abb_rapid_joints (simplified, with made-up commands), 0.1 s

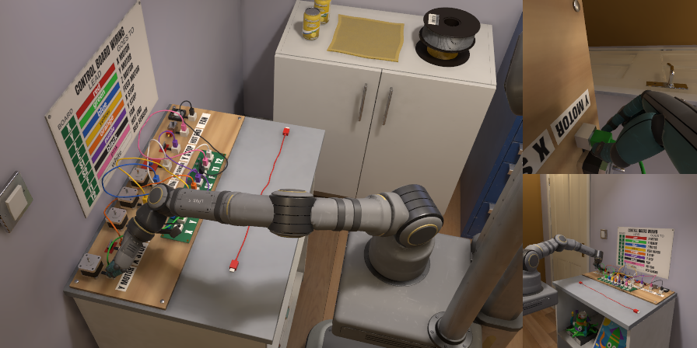R joints -29 72 -47 59 -69 -57 30, 698 170 904, 66 4 -75, -3 100 3, 5, tips 13 27 104, 14 53 106, 6 37 53. Torso joints 572. Base. Camera 193 735 1960, 17 -65 -74, -97 -25 0
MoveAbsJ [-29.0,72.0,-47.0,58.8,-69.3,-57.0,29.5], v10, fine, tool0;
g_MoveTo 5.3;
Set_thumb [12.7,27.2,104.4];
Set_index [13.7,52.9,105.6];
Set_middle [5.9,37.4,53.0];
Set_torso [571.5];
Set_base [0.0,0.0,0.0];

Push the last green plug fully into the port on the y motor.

MoveAbsJ [-28.8,72.4,-47.2,58.1,-70.0,-57.3,29.7], v30, fine, tool0;
g_MoveTo 6.6;
Set_thumb [12.1,26.8,104.3];
Set_index [13.7,54.3,105.4];
Set_middle [5.9,37.4,53.5];
Set_base [0.0,0.1,0.0];
